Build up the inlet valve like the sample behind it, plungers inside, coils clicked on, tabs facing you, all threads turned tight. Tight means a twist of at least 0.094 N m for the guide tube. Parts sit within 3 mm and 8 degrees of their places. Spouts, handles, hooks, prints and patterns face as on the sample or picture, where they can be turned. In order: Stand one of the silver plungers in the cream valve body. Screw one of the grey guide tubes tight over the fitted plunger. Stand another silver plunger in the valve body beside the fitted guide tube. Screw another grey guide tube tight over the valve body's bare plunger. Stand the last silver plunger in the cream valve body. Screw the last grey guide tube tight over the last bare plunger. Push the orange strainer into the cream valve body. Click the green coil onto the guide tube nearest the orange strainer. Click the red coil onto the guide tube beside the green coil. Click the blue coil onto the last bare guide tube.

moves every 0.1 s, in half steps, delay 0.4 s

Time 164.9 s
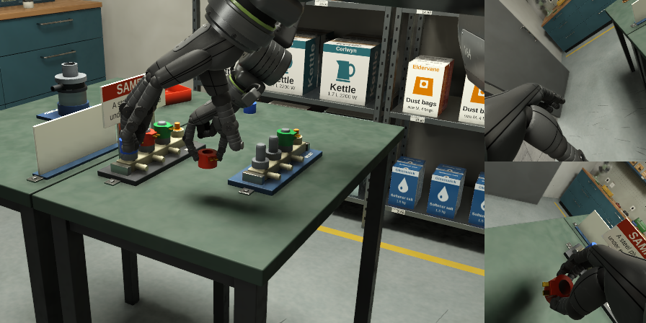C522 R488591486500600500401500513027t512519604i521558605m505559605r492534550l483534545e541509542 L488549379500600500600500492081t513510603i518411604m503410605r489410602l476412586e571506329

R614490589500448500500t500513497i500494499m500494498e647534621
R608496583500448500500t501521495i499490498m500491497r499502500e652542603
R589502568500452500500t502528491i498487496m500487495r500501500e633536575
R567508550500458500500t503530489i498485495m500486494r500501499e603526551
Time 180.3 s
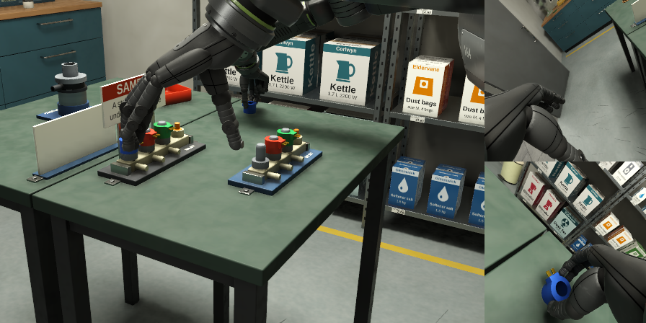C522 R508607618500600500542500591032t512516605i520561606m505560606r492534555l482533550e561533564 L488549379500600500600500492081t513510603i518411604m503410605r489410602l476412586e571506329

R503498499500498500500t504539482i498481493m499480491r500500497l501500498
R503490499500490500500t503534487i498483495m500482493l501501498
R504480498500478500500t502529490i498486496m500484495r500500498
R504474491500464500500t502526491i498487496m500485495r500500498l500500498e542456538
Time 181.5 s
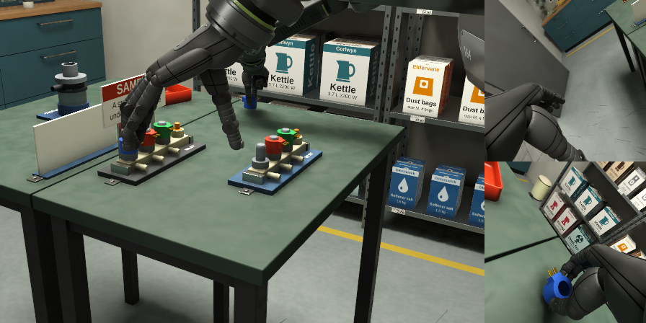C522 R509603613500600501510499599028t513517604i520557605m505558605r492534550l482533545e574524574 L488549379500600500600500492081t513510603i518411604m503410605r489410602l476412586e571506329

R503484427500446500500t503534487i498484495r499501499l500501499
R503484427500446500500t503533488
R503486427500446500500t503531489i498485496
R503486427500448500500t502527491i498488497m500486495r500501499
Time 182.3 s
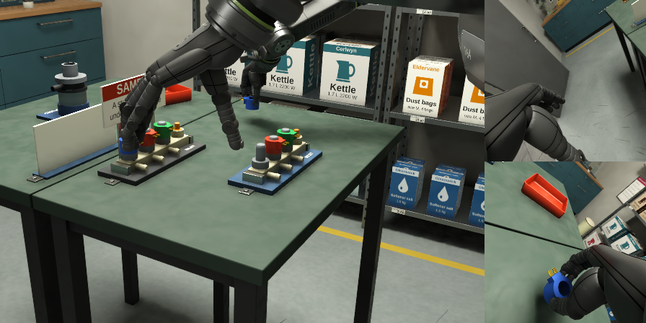C522 R509598591500600501454500589027t512518604i520557605m505558605r491535547l482535543e589521580 L488549379500600500600500492081t513510603i518411604m503410605r489410602l476412586e571506329

R504484430500448500500t501509498l500500501e518492505
R503484427500446500500t501515497i499494498m500492497r500500501e515492503
R502486429500446500500t502522495i498491498m500489496e512492503
R503486427498446499500t503531490i498486496m500485494
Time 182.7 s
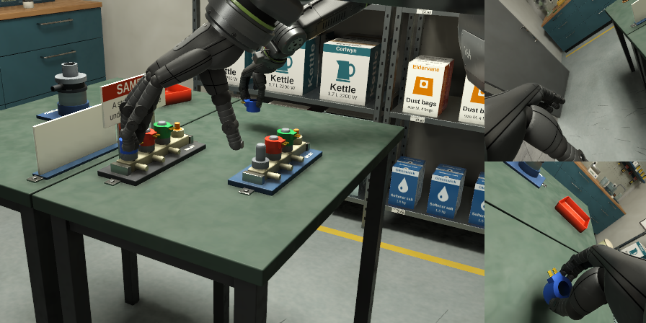C522 R510596580500600500431500573028t512517604i520557605m505558606r492536547l482535542e594520581 L488549379500600500600500492081t513510603i518411604m503410605r489410602l476412586e571506329

R503486427497448501500t503533488i498485495m499483493
R503486427497448501500t503530490i498486496m499484494r500500499
R504486430499448502500t502526491i498488496m499486494l500500499
R504486430500448500500t502523493i499490497m500488495
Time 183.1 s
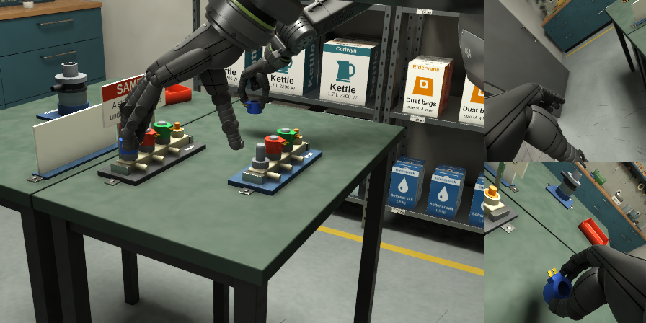C522 R510594569500600501413500550027t512517604i520557605m505558605r492536548l481535543e596519581 L488549379500600500600500492081t513510603i518411604m503410605r489410602l476412586e571506330

R502484429500448500500t501518496i499492498m500490497
R503486427500448500500t501514497i499494498m500492497
R503486427499446502500t501512498i499495499m500493498
R503486427499446502500t501509498i500497499m500494498
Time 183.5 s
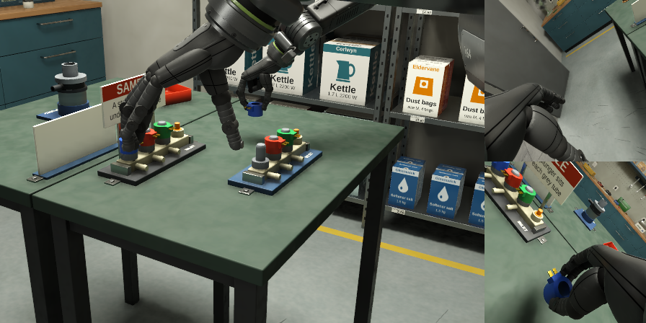C522 R510592558500600500403500523027t512518604i520557605m505558605r492536547l481535543e597519581 L488549379500600500600500492081t513510603i518411604m503410605r489410602l476412586e571506330

R504486430497446501500t501512498i500496499
R503484427498448499500t501518496i499493498m500491497l501500501
R503484427498448499500t501524493i498490497m500488495
R503486427500448500500t502526492i498489497m500487495e465488495
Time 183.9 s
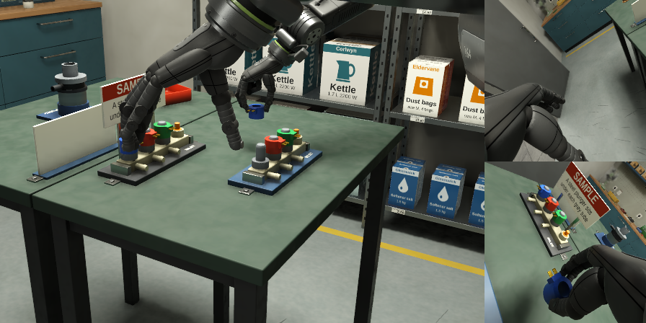C522 R511590547500600501400500495028t512517605i520557605m505558606r492536547l481535542e596519581 L488549379500600500600500492081t513510603i518411604m503410605r489410602l476412586e571506330

R505486428500448500500e461486493
R504486430500448500500t502525493m499487495e460486492
R504486430499446502500t502524493l500500499e455486489 Le499496502
R502486429499446502500t502522494i499490498m499488496
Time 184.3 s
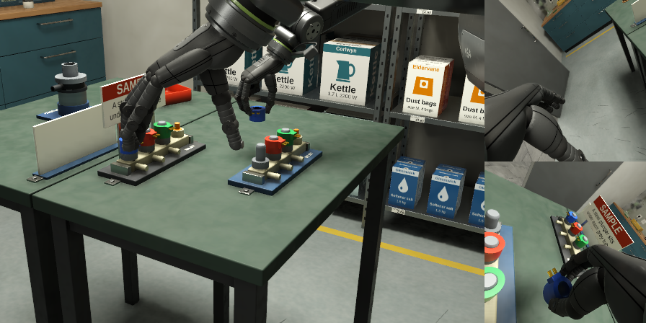C522 R511588535500600500406500467027t512517604i520557605m506558605r492536547l482535543e592518580 L488549379500600500600500492081t513510603i518411604m503410605r489410602l476412586e571506330

R504486430500446500500t502520495i499492498m500489496
R503486427498448499500t501518495i499493498m500490496
R503486427498448499500t501515497i499494499m500491497
R505490428498448499500t501513497i499495498m500492497
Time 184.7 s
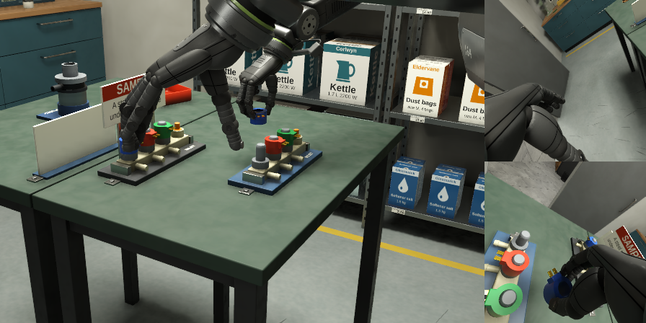C522 R511586524500600500419500441027t512518605i520557605m505558605r492536547l482535543e585515579 L488549379500600500600500492081t513510603i518411604m503410605r489410602l476412586e571505330

R503492432499446502500t501514497
R504496437499446502500
R503498442499446502500t501519495i499493498m499490496
R504504452500448500500t502526492i499489497m499486495
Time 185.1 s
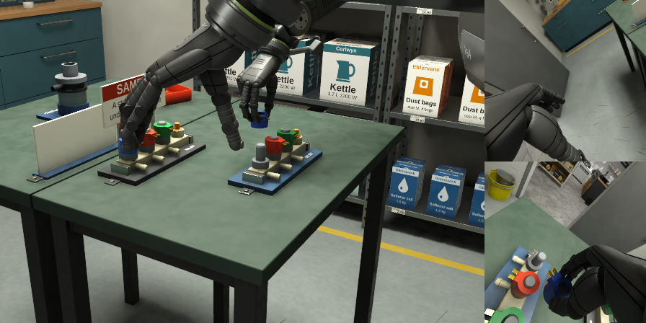C522 R512584513501600500439501421028t512517605i520557606m506558606r492536547l482535542e577514576 L488549379500600500600500492081t513510603i518411604m503410605r489410602l476412586e571505330

R505508460500448500500t503529490i499487497m499485494
R504514473498452499500t503530489i498486496m499484493
R502514482497458501500t503529490e466512479
Rt502527491i498488496m499485494e478506485
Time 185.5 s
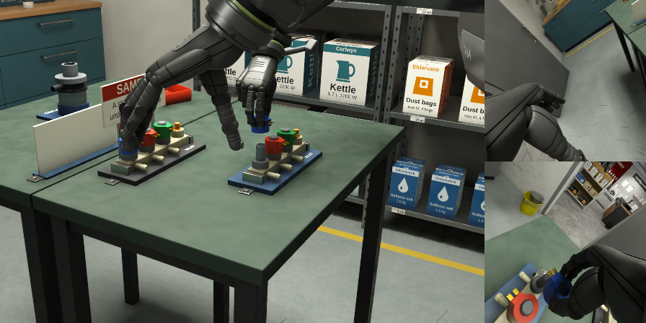C522 R512583503500600500465500406028t513517604i520557605m505558605r492536547l482535542e569516572 L488549379500600500600500492081t513510603i518411604m503410605r489410602l476412586e571505330

R504506498500486500500t502524493i499489497m500487495
R503500499500494500500t501519495i499492498m500489496
Rt501514497i499494499m501491497
Rt500511498i499496499m500493498
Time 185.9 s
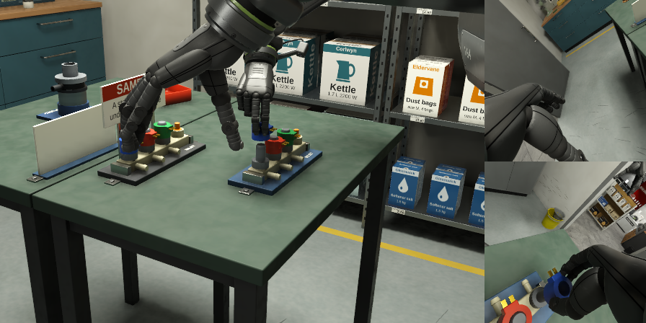C522 R512586499500600500489500401027t513518604i520557605m505558605r492536547l482535542e564518568 L488549379500600500600500492081t513510603i518411604m503410605r489410602l476412586e571506330

Rt500508498i500497499m500494498
R502500501t500511498i499496499m500493498
R503502499500506500500t501516496i499494498m500491497l500500501
R503506499499510502500t502524493i499490497m500488495r500500501
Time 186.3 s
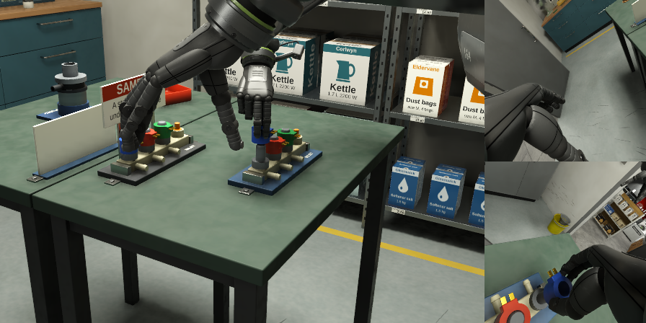C522 R512586498500600500494500400028t513517605i520557605m505558605r492536547l482535542e563518568 L488549379500600500600500492081t513510603i518411604m503410605r489410602l476412586e571506330

R503512499501510503500t503531489i498486496m499484493
R503518499t503533488i498486496m499483493
R503524499500504500500r500500499
R503532499t502530489
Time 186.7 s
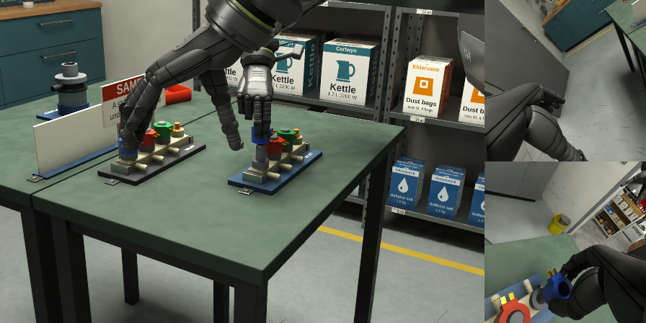C522 R512586498501600500492500400028t512517604i520557605m505558605r492536547l482535543e564518568 L488549379500600500600500492081t513510603i518411604m503410605r489410602l476412586e571506330

R503536499t502527491i499488496m500485494l500500499
R502538501t501522494i499491498m500488496
R502532501t500517496i499494498m500490496
R502524501t500512497i499496499m499492497
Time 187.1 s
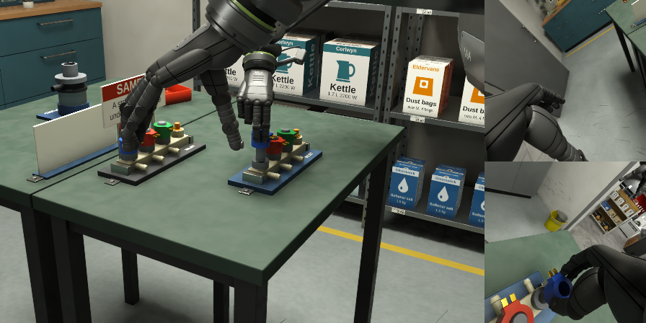C522 R512589498500600500489500401027t513518604i520556605m505558605r492536547l481535543e563519568 L488549379500600500600500492081t513510603i518411604m503410605r489410602l476412586e571506330

R503518499t500509498i499497499m499494498
R503516499t500510498
R502520501t501518496i499494499m500491497r500500501l501500501
R502522501t502530491i499489497m500486495l501499501
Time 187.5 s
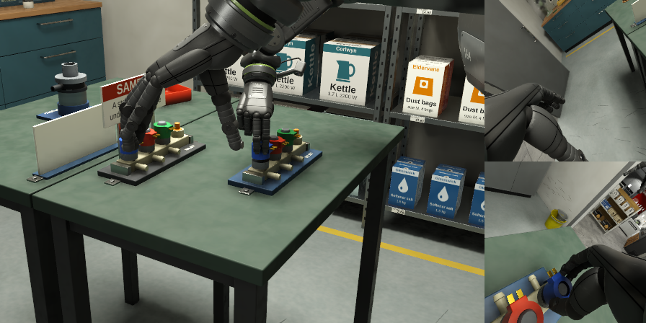C522 R512595498500600499488500401027t513517604i520557605m506558605r492536547l481535542e563522567 L488549379500600500600500492081t513510603i518411604m503410605r489410602l476412586e571506330

R502520501t505542482i498482494m499480492
Rt505543480i497480492m499480491
R502518501
Rt505540482i498482493m500481492l500501499
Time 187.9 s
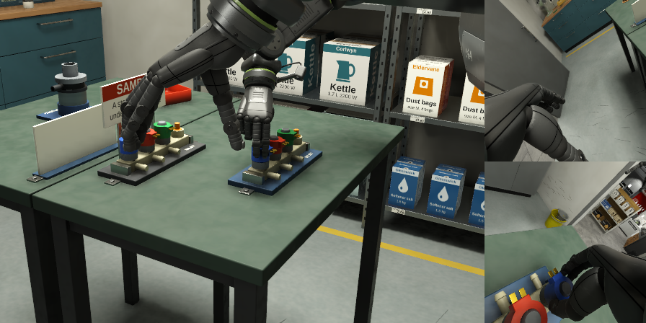C522 R512596498500600499488499401028t512516604i520556605m505557604r492536547l482535543e562523567 L488549379500600500600500492081t513510603i518411604m503410605r489410602l476412586e571505330

Rt504537485i499483494m500483493r500501499
Rt503531489i499487496m500486495
Rt502523494i499491498m501490498
R502522501t500515497i499495499m500494499
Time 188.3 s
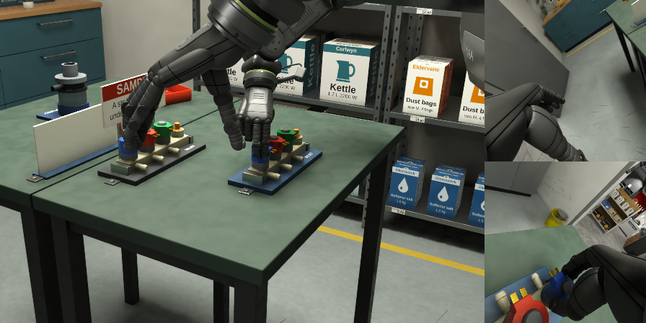C522 R512597498499600500488500401026t513517604i518555605m505556604r492536548l482534543e562523567 L489549379500600500600500492081t513510603i518411604m503410605r489410602l476412586e570505330

R502524501t500512498i500497499m500495500
R502524501t500509499i500498500m500496500
Rt500514498i499496499m500494499
R503510502t501522495i499492498m499490497r500499501l500499501
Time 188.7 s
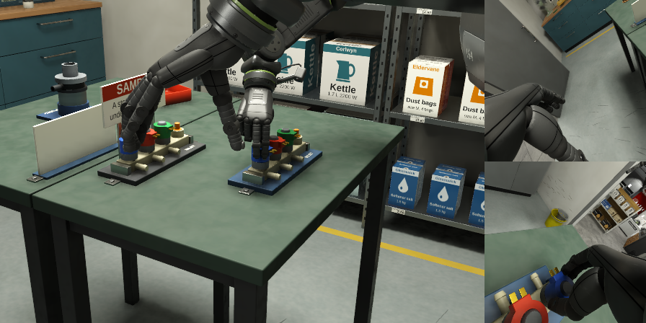C522 R512597498499600500488500401027t514516604i520555605m505556604r492537547l482535542e562523567 L488549379500600500600500492081t513510603i518411604m503410605r489410602l476412586e570505330

Rt502532489i498486495m499486494
Rt502535487i498485495m499484493
Rt502533488r499500500
R502506501t501525493i498489497m500488496
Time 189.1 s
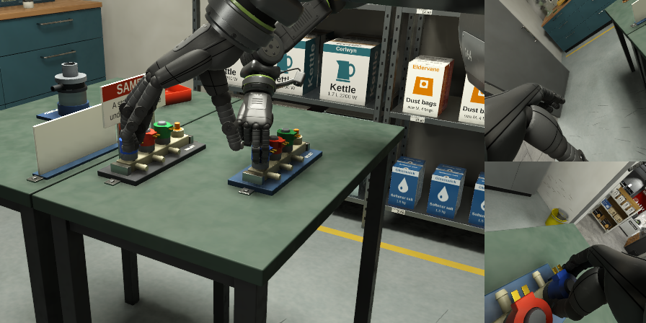C522 R512599498500600500488500401028t514516604i520556605m506557605r492537547l482535542e562524566 L488549379500600500600500492081t513510603i518411604m503410605r489410602l476412586e571506330

R502502501t500509499i499496499m500496499r500500499
R502498501t500499500i500501500m500501500r501500500
Rt500499500i500501500
R501498503t500498500i500502500m500502500
Rt500498500i500502500m500502500
R502498504t499495500i500508500m500507500r500500501l500500501
Ri500509500m500507500r499500503
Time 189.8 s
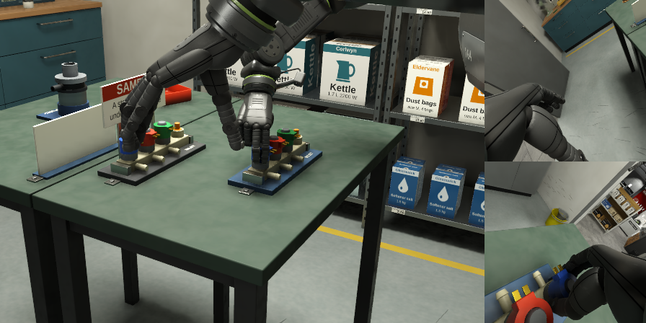C522 R512599498500600500488500401029t514515605i520556605m505558605r492536547l481534543e562524567 L488549379500600500600500492081t513510603i518411604m503410605r489410602l476412586e571506330

R502496504t499499500i500507500m500506500r499499503l501499505
R502482501r500497504l500499503
R502466501r500498503e502478504
R502454501502500501500t499501500r500499503l500500501
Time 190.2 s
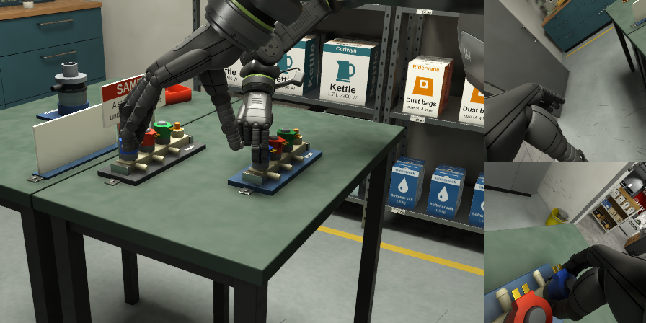C522 R512599498500600500488500401038t514512605i520562605m505562605r492536548l481534544e562524567 L488549379500600500600500492081t513510603i518411604m503410605r489410602l476412586e571506330

R502450501l501500501
R502462501r500501503l501499503
R502478501r500500501l500500501
Rr500500501l500500501
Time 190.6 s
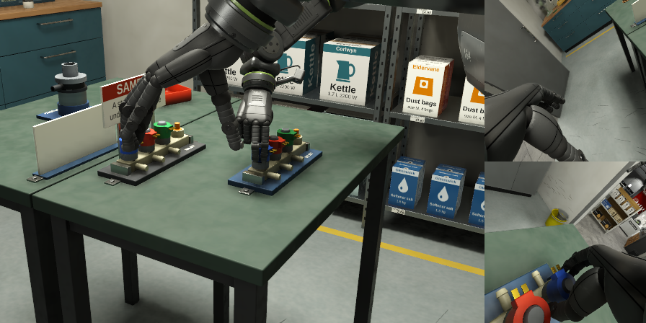C522 R512596499500600500488500401042t513512605i520566605m505566605r492533552l481533547e563522567 L488549379500600500600500492081t513510603i518411604m503410605r489410602l476412586e571506330

Rl500500501
hold
hold
Rt500505500i500495500m500495500
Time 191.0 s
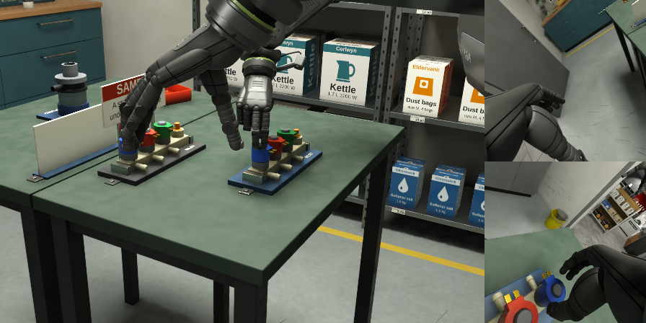C522 R512591499500600500488500401042t512512605i520566605m505566605r492534555l482533549e563519568 L488549379500600500600500492081t513510603i518411604m503410605r489410602l476412586e571506330

hold
R502502501t500505500i500495500
R502504501t500505500i500496500m500495500
R502508501t500505500i500496500
R503510499t500502500i500498500m500498500
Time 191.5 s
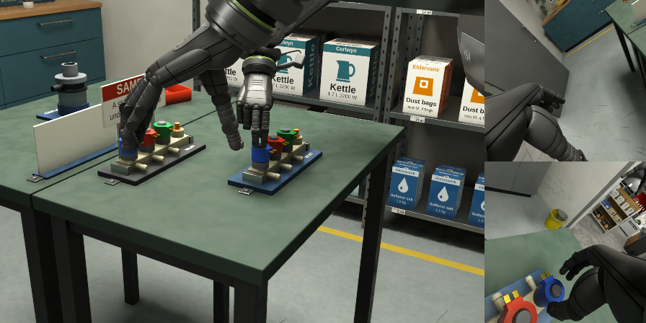C522 R512590499500600500488500401036t513515605i520563605m505563605r492533555l482533550e563519568 L488549379500600500600500492081t513510603i518411604m503410605r489410602l476412586e571506330

R503512499t501511497i499495499m500495498l500500499
R503514499t500502500i500499500m500498500l501500500
R502514501t501510497i499496499m500496499l500500499
R502516501t502520493i499491498m500491497r500500498l500500498
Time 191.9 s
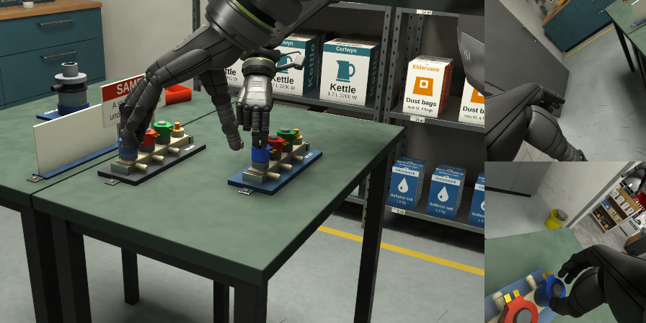C522 R512591499500600500488500401026t513520605i520559605m505559605r492533555l482533550e563520568 L488549379500600500600500492081t513510603i518411604m503410605r489410602l476412586e571506330

R503522502t503528489i498487496m500487495l500500498
R503526502t503526490i499489497r500500497l501500498
Rt502524491i499491497m499489496l501501498
Rt502519493i499493498m499491497r500500498
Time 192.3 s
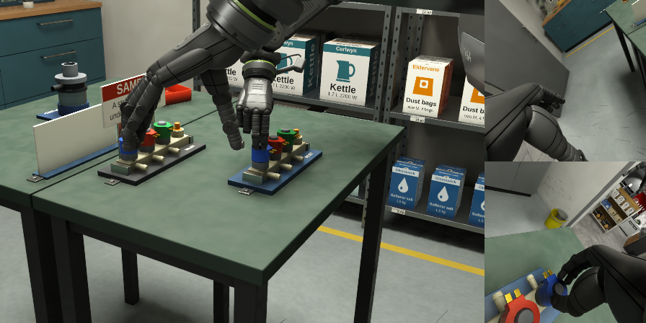C522 R512592499499600500488500401021t513523604i519555604m505558605r492533555l482533549e563520568 L488549379500600500600500492081t513510603i518411604m503410605r489410602l476412586e571506330

Rt501514496i499496499m500494498r500500498l500500498
Rt501510498i500498500m500496499r500500498l500500498
Rt501508499i500500501m500497500r500500498
Rt501506499m500498500r500500498l500500498
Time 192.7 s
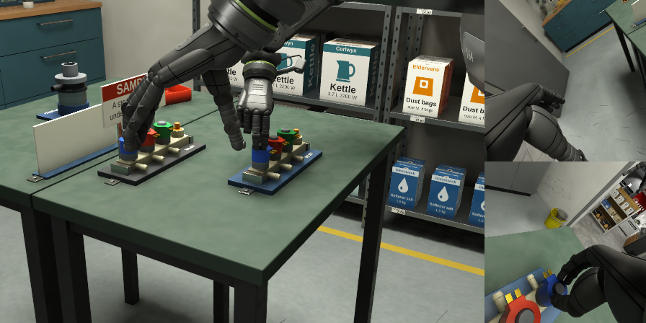C522 R512593499499600500488500401020t512523604i519555604m505557604r492533552l483534546e563521568 L489549379500600500600500492081t513510603i518411604m503410605r489410602l476412586e570506330

R501520503
R501506503t501503500i500502501m500499500r500500501l500500501
R502492504t500498501i500506501m500503501r500500503l500500503
R502480504t500494501i501508501m500505501r500502505l500499503
R502474501t500492501m500506501r500501504l500499505
R504476501m500504500
Rt500497500i500501500r500500502l500500502
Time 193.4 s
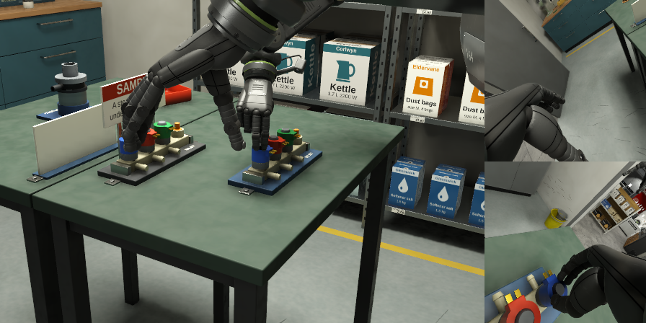C522 R512593499500600500488500401021t513523604i519555605m505557605r492533550l482533545e563521568 L488549379500600500600500492081t513510603i518411604m503410605r489410602l476412586e570506330

hold
hold
hold
hold
